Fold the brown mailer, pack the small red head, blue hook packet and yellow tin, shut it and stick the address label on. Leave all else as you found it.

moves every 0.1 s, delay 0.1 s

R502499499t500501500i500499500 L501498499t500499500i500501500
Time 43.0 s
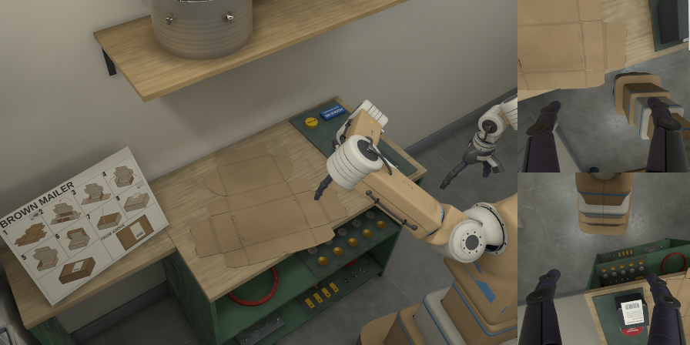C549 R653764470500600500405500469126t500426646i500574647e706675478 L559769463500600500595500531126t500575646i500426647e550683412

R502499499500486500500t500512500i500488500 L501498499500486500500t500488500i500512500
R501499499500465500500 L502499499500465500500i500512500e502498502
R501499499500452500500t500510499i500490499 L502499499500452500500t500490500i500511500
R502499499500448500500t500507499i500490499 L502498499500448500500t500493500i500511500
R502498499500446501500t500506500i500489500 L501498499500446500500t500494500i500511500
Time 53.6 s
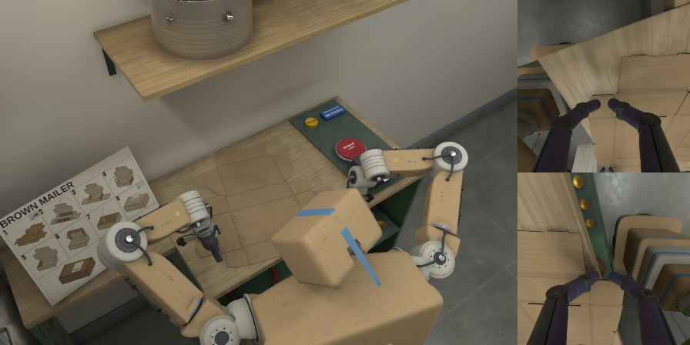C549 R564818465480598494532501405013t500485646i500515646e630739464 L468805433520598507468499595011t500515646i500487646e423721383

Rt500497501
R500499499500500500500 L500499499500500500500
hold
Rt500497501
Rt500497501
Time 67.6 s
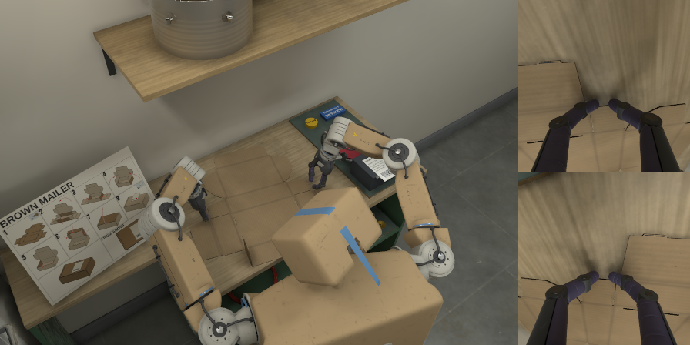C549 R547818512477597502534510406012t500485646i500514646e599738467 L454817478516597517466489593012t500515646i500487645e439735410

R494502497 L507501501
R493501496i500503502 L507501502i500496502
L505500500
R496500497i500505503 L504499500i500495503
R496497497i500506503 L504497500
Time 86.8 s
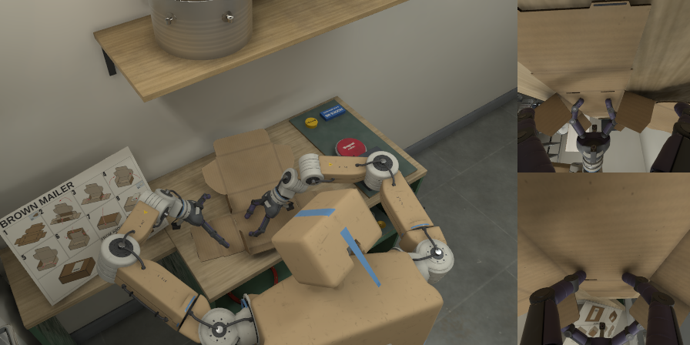C549 R492817466441580488521500402053t500465646i500535646e587753467 L468810464567571524466500594126t500601627i500398629e415744389

L523525509500504500500
L522519509500505500500
L520510508500508500500
L516501502501508500500
Ri500508502 L511496492504503501500
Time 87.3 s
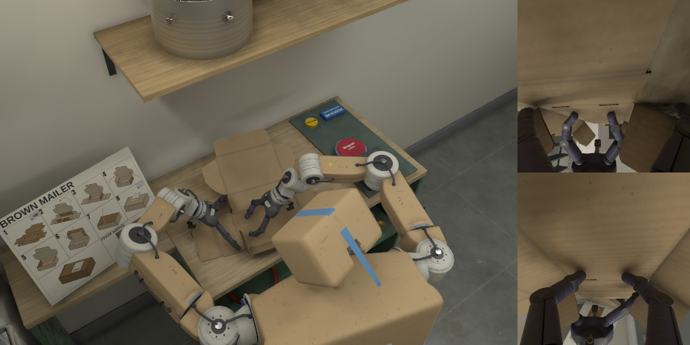C549 R492817466441580487521500402053t500465646i500535646e587753467 L479820469569571515478502597126t500601626i500398629e422750401

L509493484507500502500
L508491481508500502500
Ri500507503 L508491481508501502500
L508492482507501502500
L509494487505498501500
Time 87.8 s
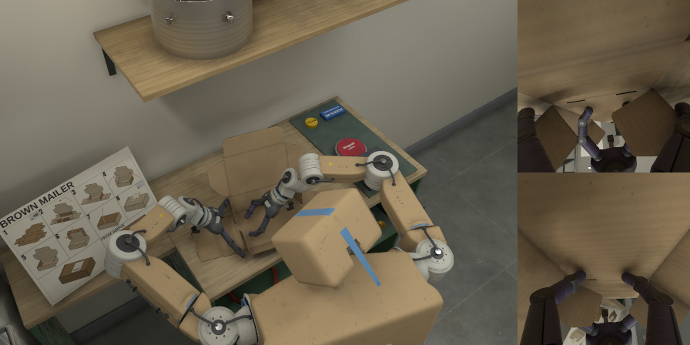C549 R492817466441580487521500402053t500465646i500535646e587753467 L483817461567570523478489597126t500601626i500398629e417748394

L510496492504494500500t500501500
Ri500507502 L511497497503492500500
L510498499503493500500e501499500
Rt500504500 L507496500501495499500t500499500i500513508
L503493500499499498500
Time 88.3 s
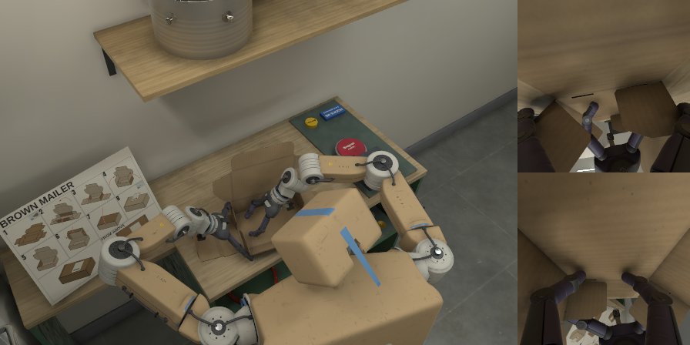C549 R492817466441580487521500402053t500465646i500535647e587753467 L487817459564569534466485593126t500603626i500397628e414748390

Ri500506502 L501491501497500497500i500513508
L501490503497499496500t500496503i500499500
L500490503497499495500t500490507i500503503
L499491503498499494500t500485510i500513508
Ri500505502 L499492502498500494500i500518511
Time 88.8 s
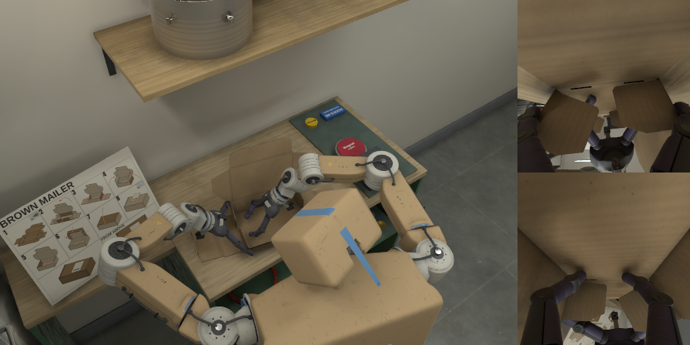C549 R492817466441580487521500402053t500466646i500535647e587753467 L486813460569566530466493594126t500597629i500404633e414748390

L499493502498500494500t500488508i500519510
L499494503499500495500t500484510i500521508
L499494503498499496500t500484510i500519507
Ri500504502 L500495503498499497500t500485508i500517506
L499496503498500497500t500480509i500522507
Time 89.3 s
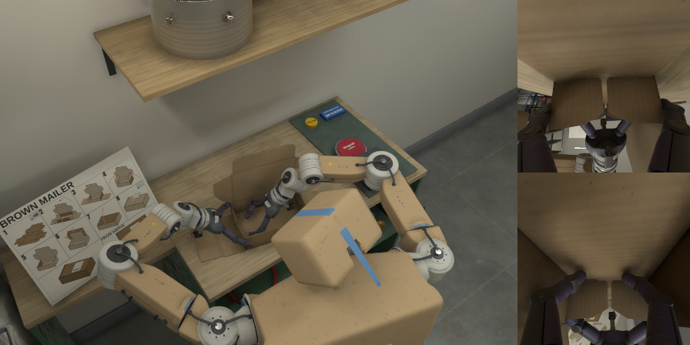C549 R492817466441580487521500402053t500465646i500535646e587753467 L485811461575560529465498594126t500584639i500422642e413750389

Lt500478510i500527509
Li500528509
L501497501t500481508i500530510
Rt500504499
hold
Ri500504502
hold
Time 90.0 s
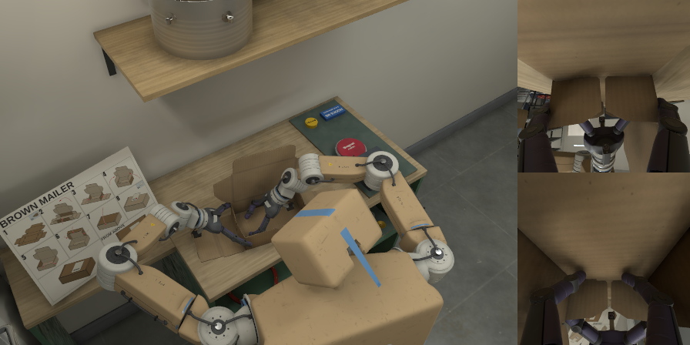C549 R492817466441580487521500402053t500465646i500535646e587753467 L484811462575559529465498594126t500581642i500419642e413751388

R507502499501501498500t500504500i500503503 L502498501t500476508i500541510
R516484502501502498500 L502500501t500475508i500544509
R526467506502503499500t500501500 L501502500499501499500t500474508
R532457509502503500500t500498500i500499499 L501505496501500500500i500544509
R535459509502503500500t500497500i500497498e533475500 L501506495501500501500
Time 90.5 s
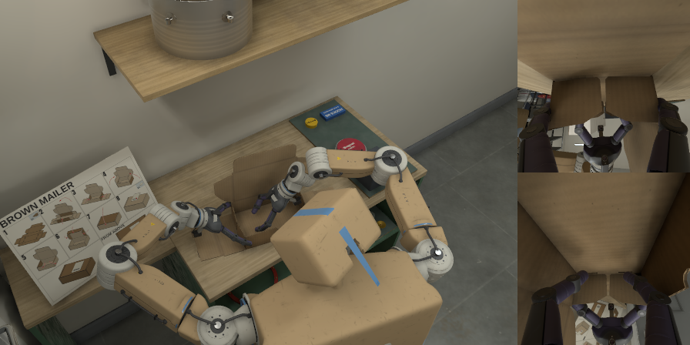C549 R501806468442581491517501402052t500468646i500537649e596746468 L484811462576558530465497594126t500582641i500421643e413751388

R538463509502503500500i500497498e536477498 L500506496
R544470511501503500500
R549480512500503500500
R551488512501503500500
R552493511501503499500
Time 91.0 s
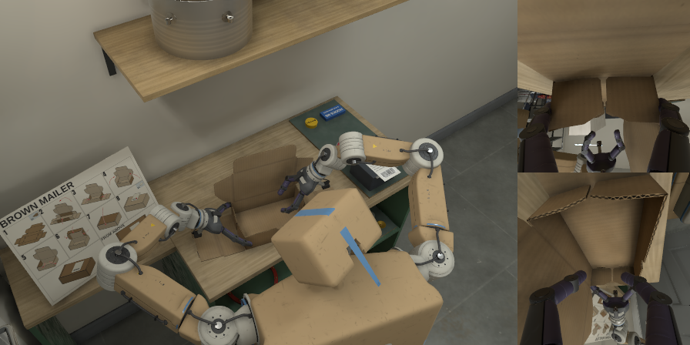C549 R521794474441580496512503401051t500466646i500534647e614739467 L485811462576558529466497594126t500583641i500422643e413751388

R553496512501503499500
R553497512501503500500
R553497512501502500500e543503484
R551498513500503500500 Lt500474509i500543509
R550501515500503500500
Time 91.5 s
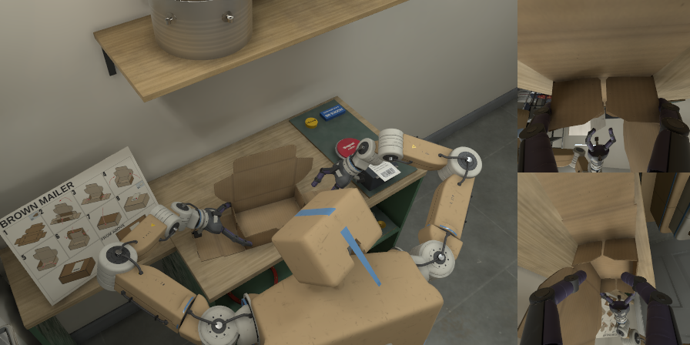C549 R551792481440580501505505400051t500466646i500534647e643742459 L485811462576558529466497594126t500583641i500422643e413751388

R550505517501503500500
R549507519501503499500 L499503499497500499500
R548509519501503499500 L498499502491500497500
R540516516501503500500 L497496504487500495500
R528530511501504500500 L497495505484500495500
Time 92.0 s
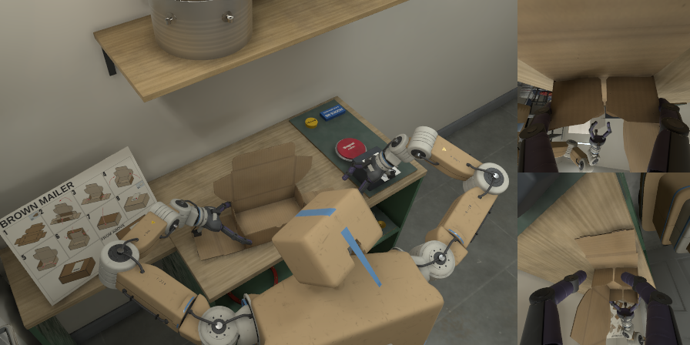C549 R574796490440580505500507400051t500466646i500534647e656747452 L484810462577558525466505594126t500583641i500422643e413751390

R516542506501503500500 L497494506483499494500
R506548502501502500500 L497495507483499494500
R501537499e503512500 L497497504487500495500
R500518498e501503500 L498500501492500497500i500544509
hold
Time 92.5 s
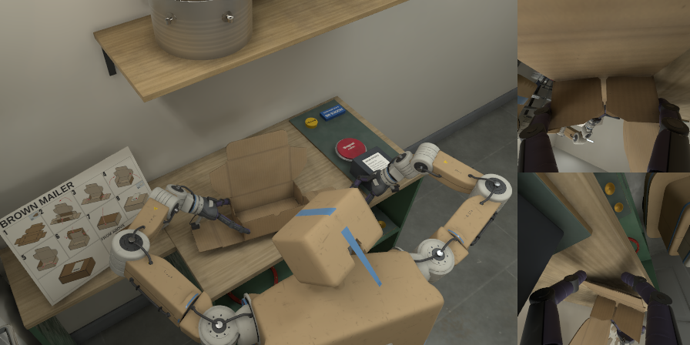C549 R580817493440580508497508400051t500466646i500534647e661756448 L483806466582556512467529590126t500583641i500421643e419750397

hold
R499498499
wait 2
R499498500
R498497500 Lt500475509i500545509
hold
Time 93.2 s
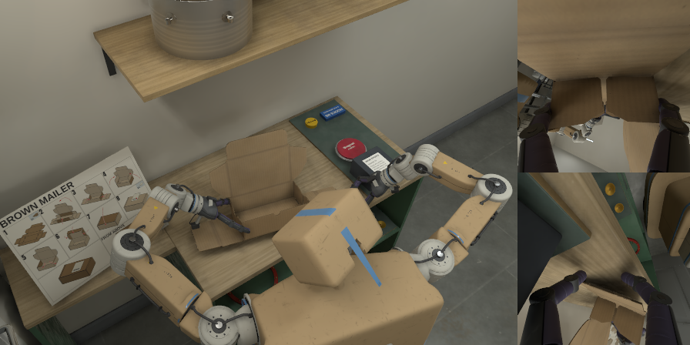C549 R580816493440580508497508400051t500466646i500534647e661755448 L483805466582556512467529590126t500583641i500422643e419751397

hold
R500499499
R498499499 Lt500474509i500547508
R491500497500503502500 Lt500473509i500549508
R483500496501506503500 L500504498498500500500
R484497495503509501500 L501506496502500501500
R489493495506512498500 L501508493506499502500
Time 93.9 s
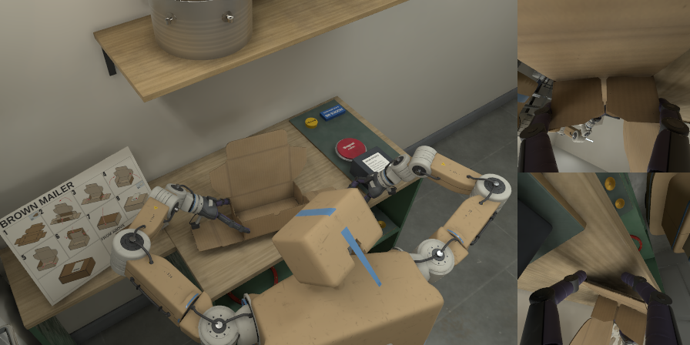C549 R575817492439578512491509401051t500466646i500534647e661756449 L483806466582556512467528590126t500583641i500422643e418750397

R491489497507514498500 L501510492509499503500
R491485500507514499500 L501510492509500504500
R488479502506514498500 L501510493509500504500
R486474501504514497500 L502511494509501503500
R481467499503514496500i500499499 L502511494509501503500
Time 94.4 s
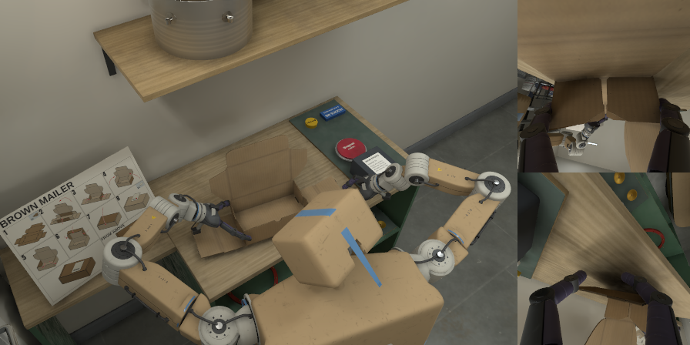C549 R571811493447577534469519407052t500466646i500534647e659753450 L484809463578558523465510593126t500584640i500422644e414751391

R476462497503514497500 L502510493508501503500
R469461495502515497500e449456520 L502507494505502502500e500500500
R464462493501515498500e439444511
R460467491502515499500e436439500
R459473490502514501500e436445490
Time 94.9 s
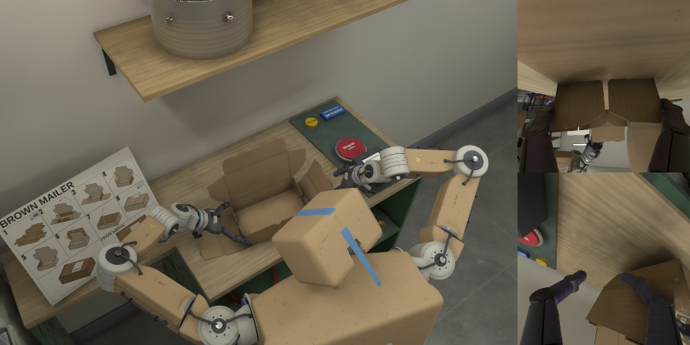C549 R558792492460578549448525418051t500466646i500534646e638733459 L484811462576558531464497593126t500586639i500425645e412752388

R458483489502514503500e437459488
R460494490503513505500i500501501e439472488
R467507493503512507500e447488493
R475517495503512508500i500505501e453500498 Lt500478509i500534507
R486526495502512508500i500506501e458505498 L501500499499500501500t500493504i500511504
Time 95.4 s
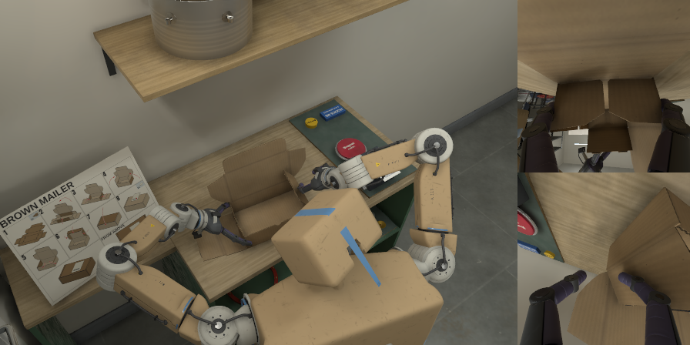C549 R537786488469573561429525435047t500466646i500529646e607714453 L484811462576558530465498594126t500586639i500425645e413751388

R495529494502512508500i500507501e463506497 L500497500497500500500t500501499i500499500
R500526494502512509500i500507501e468509498 L500496500t500503498i500497500
R502523495502511510500e469508496 Lt500504497i500496499
R503520496501510510500e471506493 Lt500503497i500493495
R503520496501509509500i500501500e472510495 Lt500500499
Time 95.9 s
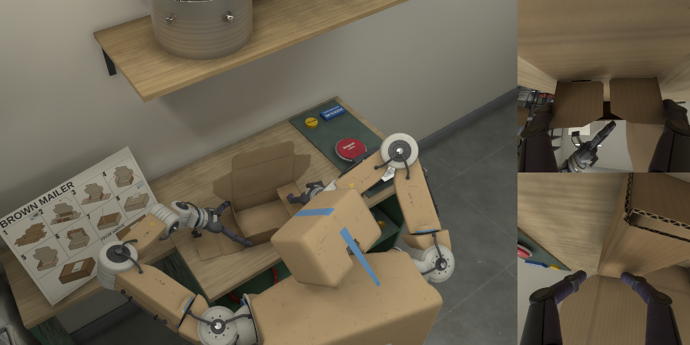C549 R533799486472565570413514453051t500466646i500534647e587716451 L484811462576559528465500594126t500591636i500418643e413751389

R501521495501509509500t500506499i500489498 Lt500498501
R499519495500508509500t500516496i500474493 Lt500493504i500514506
R500511496500505506500t500521494i500467489 Lt500486508i500531512
R502504498t500496502i500505502 Lt500476510i500543511
Rt500493503i500516505 Lt500474510i500544510
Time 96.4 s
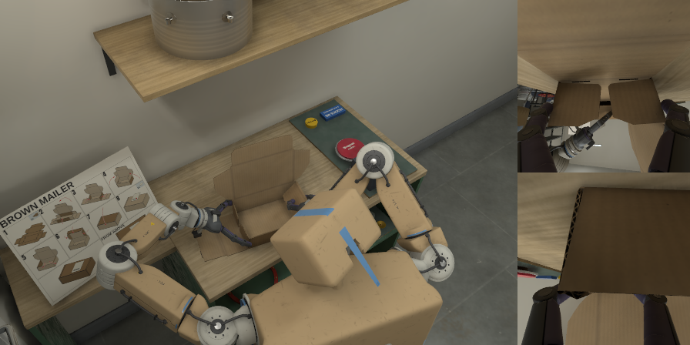C549 R533808485473560575406500466026t500474644i500517643e575721449 L484810462576558528465500594126t500589637i500419642e413751389

Rt500492502i500522505 L502500500500500500500t500471511i500545508
Rt500496501i500514502 Lt500479509i500533508
Rt500502500 Lt500491505i500516504
Rt500505499i500486498 L502499500t500517495i500466492
Rt500515496i500468491 Lt500521492i500460489
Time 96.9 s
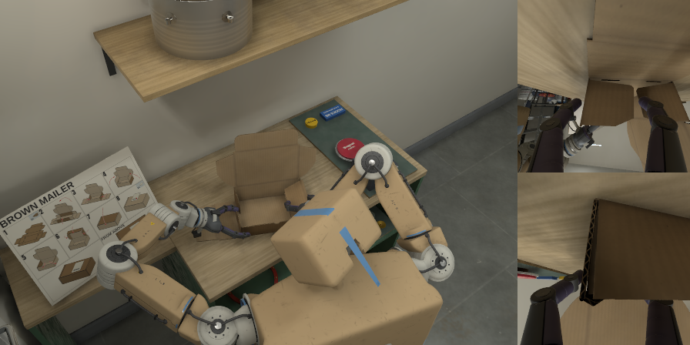C549 R533809484473560575406500466056t500465647i500538648e574722449 L484810462576558528466500594093t500565648i500455653e413751389

Rt500525492i500457483 Li500468489
Rt500526492i500459483
Rt500519494i500480493 Lt500501499
Rt500514497i500490499 Lt500501500
Rt500509499i500495501
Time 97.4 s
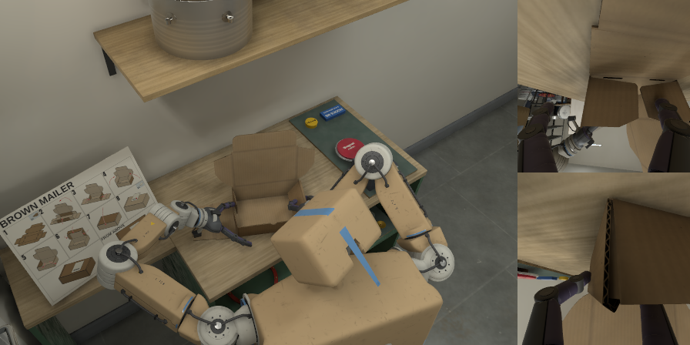C549 R533809484473560575406500466022t500476644i500514642e574722449 L484810462576558528465500594126t500584641i500417641e413751389

Rt500505499i500498501
Rt500503499i500499500
Rt500501500i500501501
Rt500501500i500502501
Rt500499500i500503501
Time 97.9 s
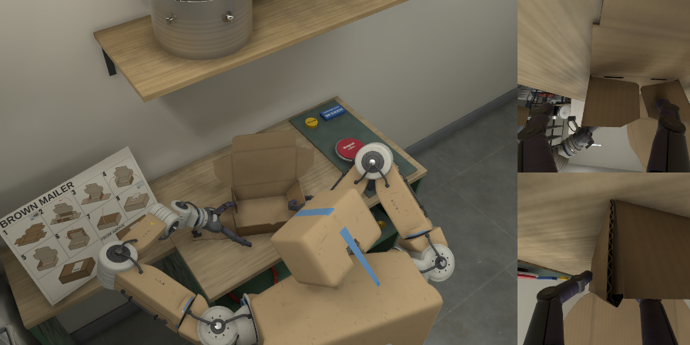C549 R533809484472560575406500466025t500476645i500517645e574722449 L484810462576558528465500594126t500585641i500417641e413751389

Ri500503501
Rt500499500
Ri500502500
Rt500499500i500501500
L494499503500503500500t500510492i500489493
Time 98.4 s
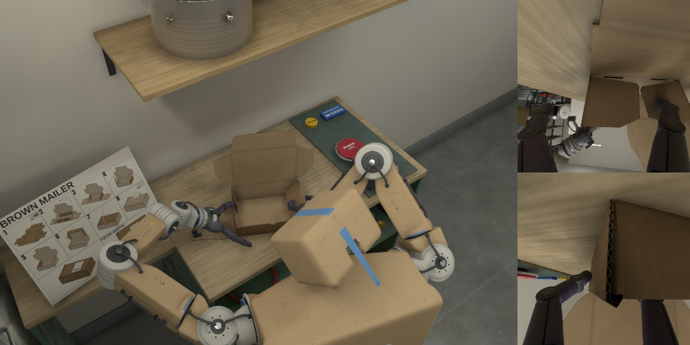C549 R533809484473560575406500466031t500474646i500521646e574722449 L484810462576558528465500594126t500585641i500417641e413751389

L481499509500508501500t500514488i500484490
Rt500496501i500508501 L476499520500512501500
Rt500495501i500511501 L482499533500513500500
Rt500496500i500511500 L498500532500510500500i500498498
Ri500508500 L513501519500505500500
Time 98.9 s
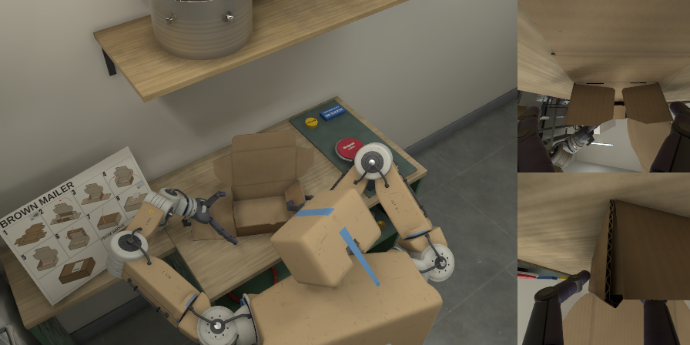C549 R533809484473560575406500466041t500470646i500528647e574722449 L476811470579558516480500598126t500598629i500402632e420750399

L519501506t500489510i500510506
Ri500502500 L517500501t500488510i500511507
R501499499i500499500 L511498501t500486510i500511507
Ri500498500 Lt500497502i500497498
Ri500497500 L502497499t500493503i500506503
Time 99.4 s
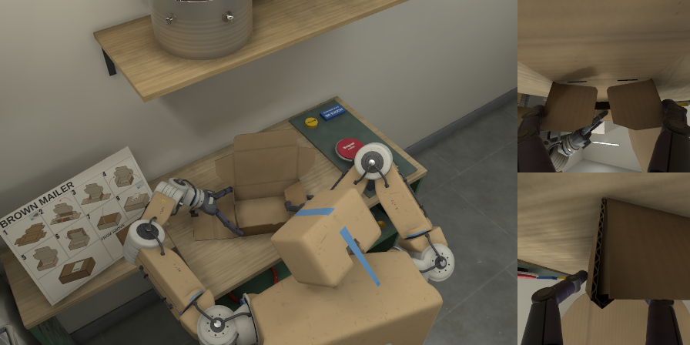C549 R533809484473560575406500466051t500468646i500536647e574722449 L482811475580558513484501599126t500589637i500408636e426752406

Ri500497500 L501497498t500488505i500517508
Ri500496500 L500497499t500484507i500526512
Rt500502500 L500497499
Ri500496500 L500497499t500486506i500523508
Rt500503500 L500498499t500487506i500521507
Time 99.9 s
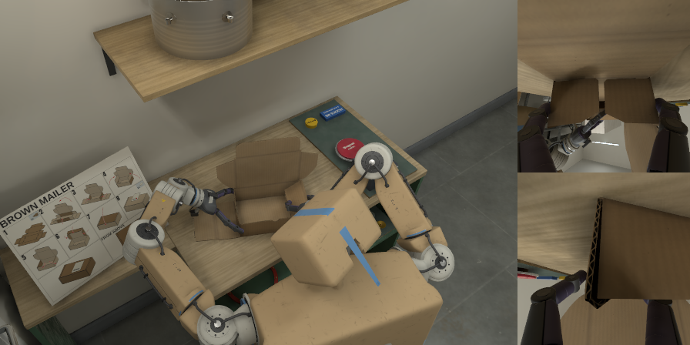C549 R533809484473560575406500466050t500467646i500533647e574722449 L482810475580558512484501599126t500579642i500418641e426752406

Ri500496500 L500498499t500486506
Lt500485506i500521507
R501499498t500504499i500496499 L502499495500498500500t500484506i500522507
R501499497i500496499 L503500490500496500500
R501499496 L504499485500494500500
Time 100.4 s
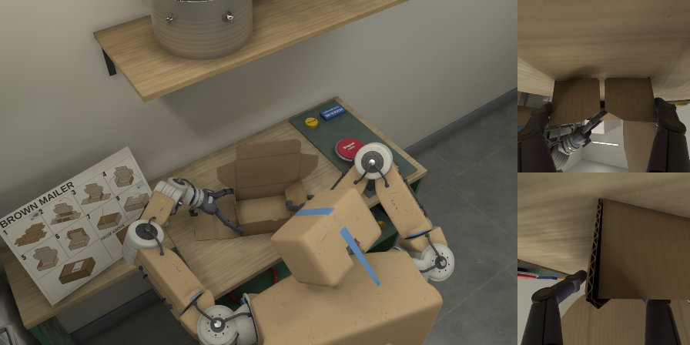C549 R533809484473560575406500466048t500467646i500532647e574722449 L482810475580558513483500599126t500579643i500419641e425751405

R501499495e497498496 L504499484500493500500
R502499495e495495492 L505499484500493500500
R502499495t500504500e495495492 L505499484500493500500
R501499496e496497495 L505499486500493500500i500524508
R501499496 L504499488500494500500
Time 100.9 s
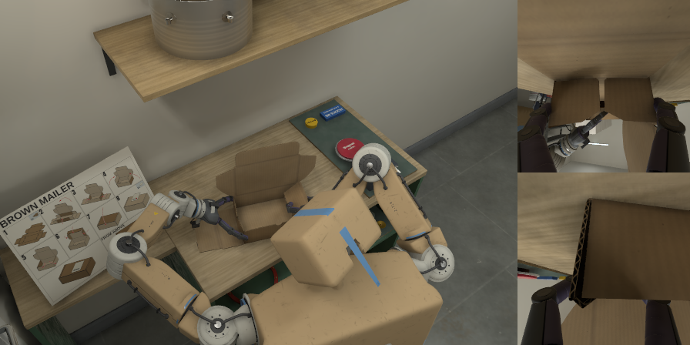C549 R533809482473560575406500466045t500468646i500530646e572720445 L483810467578558523472500596126t500579643i500418641e417752395

L504499492500496500500t500493503i500512505
Ri500499500 L503499496t500501500i500501500
Rt500503499 Lt500499500i500501500
hold
Lt500497501
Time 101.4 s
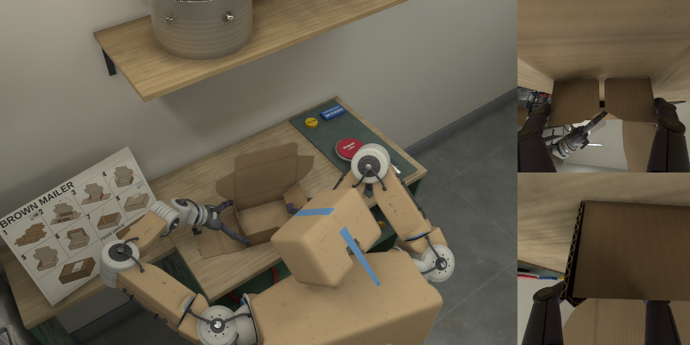C549 R533809482473560575406500466044t500469646i500530646e571719444 L484810464576558528466500594126t500581642i500416639e414752390

L501498499t500496502i500501501
Lt500490504i500510505
Ri500500501 Lt500484507i500521509
Rt500502499 Lt500481507i500528510
R503500499
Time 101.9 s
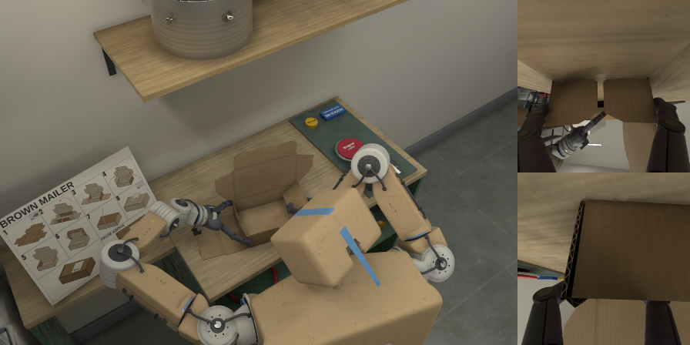C549 R533809482473560575406500466044t500469646i500530647e571719444 L484810464576558528466500594126t500578644i500416639e414752390

Lt500487504i500520507
Rt500501500i500500499 Lt500489504i500518507
Ri500499499 Lt500491503i500515506
Lt500493503i500512505
Rt500499500 Lt500495502i500509504
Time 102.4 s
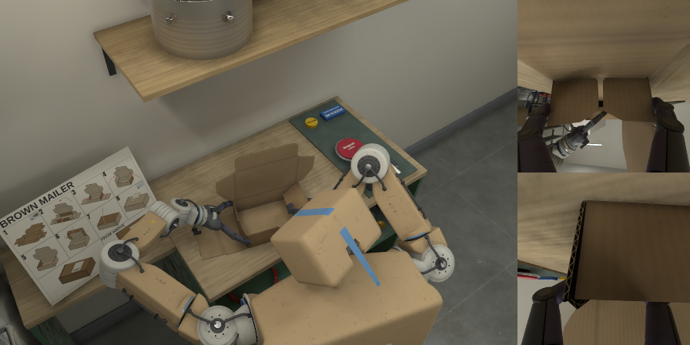C549 R534809482473560575406500466045t500470646i500531647e571719444 L484810464576558528466500594126t500578644i500416640e414752390

L503499499t500498501i500504502
L506499499t500500499i500499500
R502499499 L508499499t500502499i500497498
Rt500502500i500496499 L508499500t500505497i500502502
R504505506t500515496i500479494 Lt500498501i500504502
R506512514t500527491i500464486 L502498500t500490505i500513507
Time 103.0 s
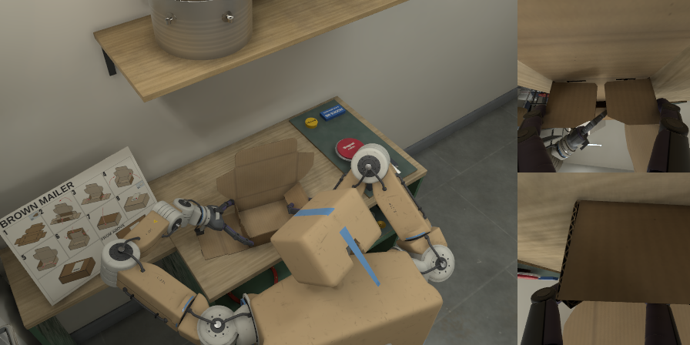C549 R534810483473560575406500466040t500469646i500526645e571720445 L486811464576558528466500594126t500585640i500411637e414752391

R505512513t500532487i500461481 Lt500481508i500522509
R501506505t500524490i500475488 Lt500474509i500533512
R499503498t500525490i500482493 Lt500479507
Lt500484505
R500503498i500482493 Lt500485505i500527509
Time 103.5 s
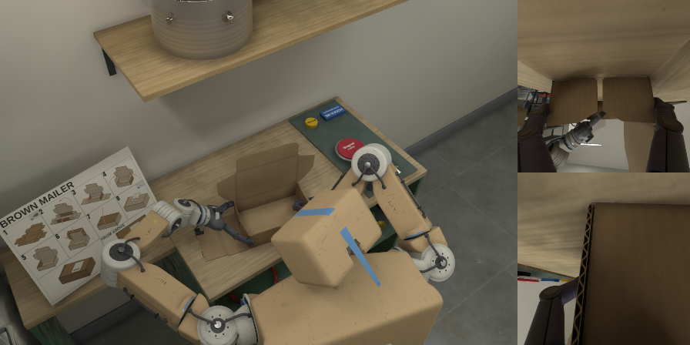C549 R536812486473560576406501466003t500485642i500505640e573723449 L486810464576558528466500594126t500577644i500416640e414752391

R500503499t500523489i500481491 Lt500486505i500524509
R500503500t500523488i500480490 Lt500488504i500520507
R501502500 Lt500491503i500516506
Lt500494502i500512505
R499502500499499502500 Lt500495502i500510505
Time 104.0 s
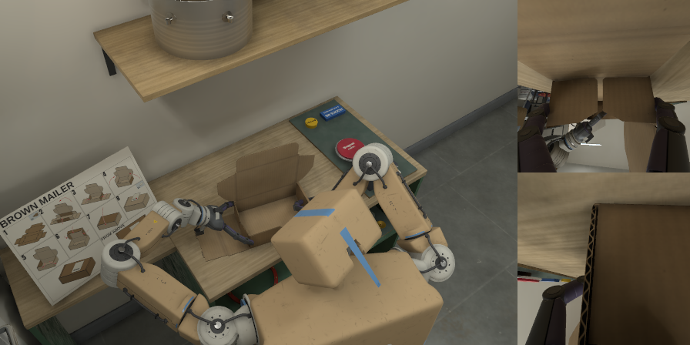C549 R537812486473560575406500466002t500487642i500506641e574723449 L486810464576558528466500594126t500578643i500415639e414752391

R500502500498495504500 Lt500494503i500511505
R500501501497491506500
R501501501496489508500e556515534
R502501502497489509500
R502500501498492507500 Lt500494503i500510505
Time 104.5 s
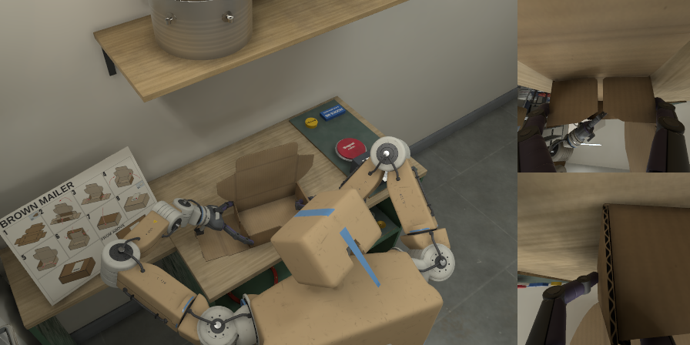C549 R537812487456559568412489453003t500487642i500507642e594726460 L486810464576558528466500594126t500579643i500415639e414752391

Ri500477487
Rt500523488i500472484 Li500509504
R499500498500499500500 Lt500495502i500507503
Lt500497501i500504502
Li500503502
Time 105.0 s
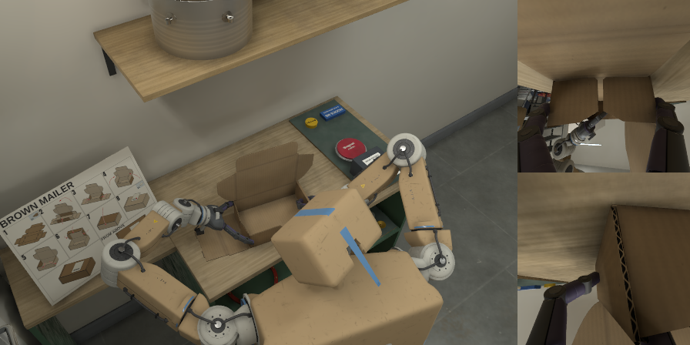C549 R537812487453558566414487450003t500488642i500508642e599728462 L486810464576558528465500594126t500579643i500415640e414752391

R499501498t500522488i500473485 Lt500496502i500505503
R499503499500504497500t500518491i500479489 Lt500495502i500507503
R499504500502508492500t500515493i500483492 Li500507503
R499506502504511489500t500513495i500485494 Lt500497502i500505503
R499507503504513489500t500512495i500487495 Lt500495502i500506503
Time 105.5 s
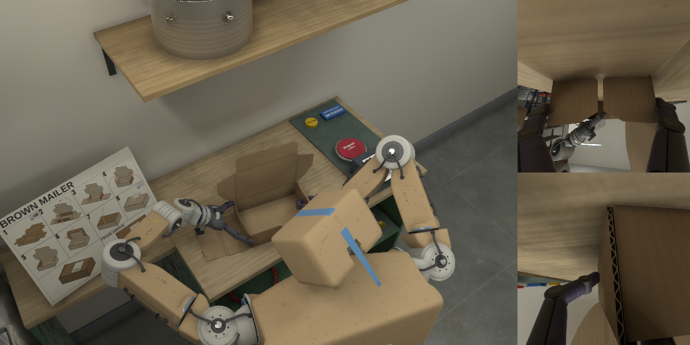C549 R537812487462560570410494456003t500488642i500508643e591726459 L486810464576558528466500594126t500579643i500415640e414752391

R500510503503510493500t500510497i500484493 Lt500493503i500509504
R501512502t500509497i500484493 Lt500495502i500506503
R502513501i500485494 Lt500497502i500504502
R502513500i500486494
R502513501t500509496 Lt500497501i500503501
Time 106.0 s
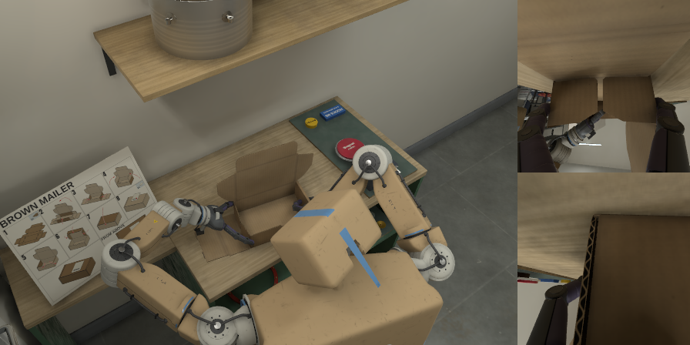C549 R537815488475561575406503466004t500488643i500508643e575727454 L486810464576558528466500594126t500580643i500415640e414752391

Ri500487494 Lt500498501i500501501
R503507501t500509496 Li500501500
R502504501t500508497i500489495
R502503502t500503499i500495498 Lt500499500i500501500
Rt500499500i500501500 Lt500500499i500500501
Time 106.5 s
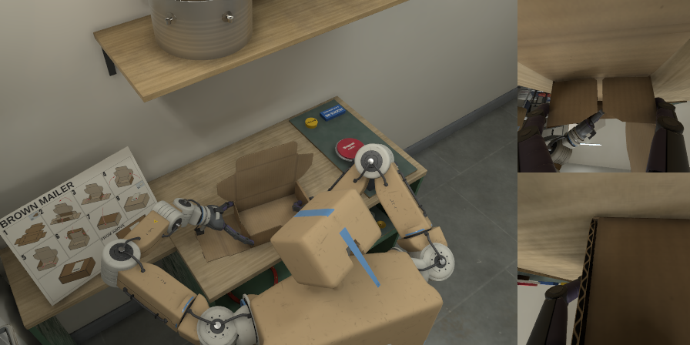C549 R537816488475562574406503466004t500488644i500508643e576727454 L486811464576558528466500594126t500580643i500414639e414752392

R502503501t500497500i500502500 Lt500503498i500498498
Rt500495500i500504500 Lt500505497i500496497
Rt500492501i500509502 Lt500513491i500490494
Ri500511503 Li500492495
Rt500496502 Lt500508494i500497498
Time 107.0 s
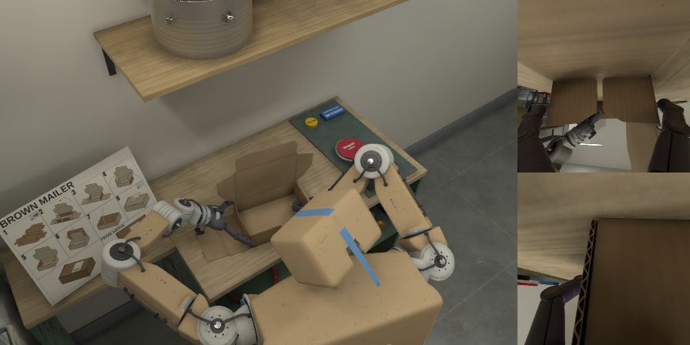C549 R537816488475562574406503466021t500479645i500518645e576727454 L486810464576558528466500594126t500591635i500406634e414752391

Rt500498501
Rt500498501
hold
Li500499500
Ri500501500
Rt500503500i500497500 L500499499
Rt500505500i500496500 L491497493
Rt500505500 L478496486t500496503i500502501
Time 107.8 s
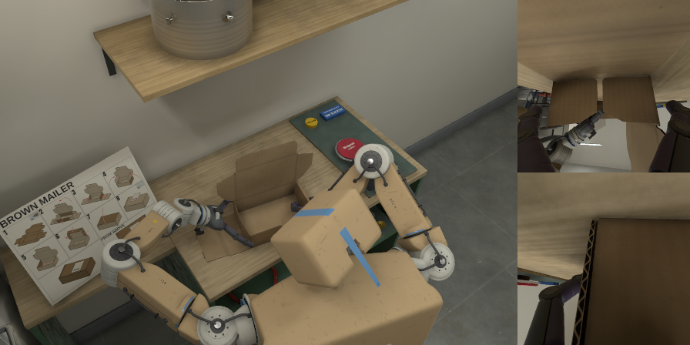C549 R537816488475562574406503466026t500478646i500521646e576727454 L486810464576558528466500594126t500594633i500405634e414752391

Rt500505500i500496500 L465493482499495502500t500488509i500510507
Rt500505500i500496500 L456491483497488504500
Rt500505500i500496500 L454489483497483505500t500489508i500509506e487490459
Rt500505500i500496500 L455490483497483505500t500489506i500515508
Rt500505500i500496500 L458492484497483505500t500490504i500515506
